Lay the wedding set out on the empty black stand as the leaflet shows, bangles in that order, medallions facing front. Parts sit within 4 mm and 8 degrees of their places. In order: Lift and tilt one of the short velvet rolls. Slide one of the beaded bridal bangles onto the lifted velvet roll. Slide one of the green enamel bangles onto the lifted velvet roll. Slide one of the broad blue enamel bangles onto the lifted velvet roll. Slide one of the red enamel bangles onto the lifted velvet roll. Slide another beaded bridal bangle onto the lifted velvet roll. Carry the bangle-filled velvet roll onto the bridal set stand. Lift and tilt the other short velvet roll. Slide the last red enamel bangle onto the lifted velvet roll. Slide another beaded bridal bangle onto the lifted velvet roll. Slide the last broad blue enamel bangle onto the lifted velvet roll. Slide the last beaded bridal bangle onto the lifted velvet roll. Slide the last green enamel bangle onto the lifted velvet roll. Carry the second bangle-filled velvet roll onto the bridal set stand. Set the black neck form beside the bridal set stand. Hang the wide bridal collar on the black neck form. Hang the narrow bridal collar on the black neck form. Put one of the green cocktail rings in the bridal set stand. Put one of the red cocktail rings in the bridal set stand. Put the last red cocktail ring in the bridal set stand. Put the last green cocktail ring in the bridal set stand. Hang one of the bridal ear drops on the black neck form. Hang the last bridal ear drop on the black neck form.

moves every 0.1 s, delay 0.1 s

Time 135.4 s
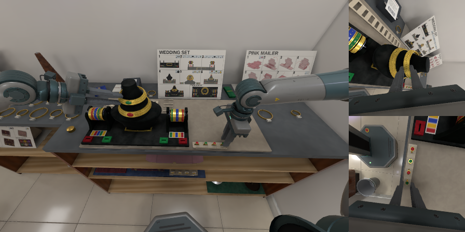C545 R558624331500600500501500600024e639538313 L446581355566555552543416534020e340553262 E494546

hold
R500500499
hold
R500502499 L501500498
R499505499 L501503498
R499509499 L500506498501500500500
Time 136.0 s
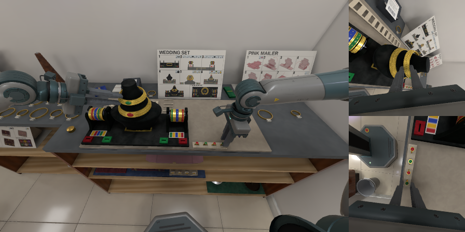C545 R558625331500600500501500600024e639538314 L446582355566555552543416534020e340553262 E494546

R499511499 L500508498
R500510499 L500506498
hold
L501502499
hold
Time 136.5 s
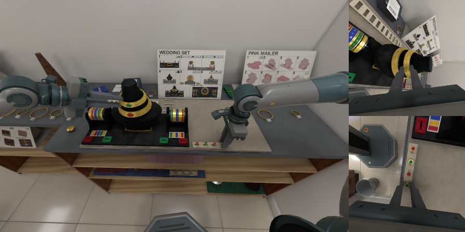C545 R557628331500600500501500600024e638540315 L446584354566554552543416533020e340554261 E494546

R500499499500500500476 L501500499500500500512
L501500500
hold
hold
L500499499
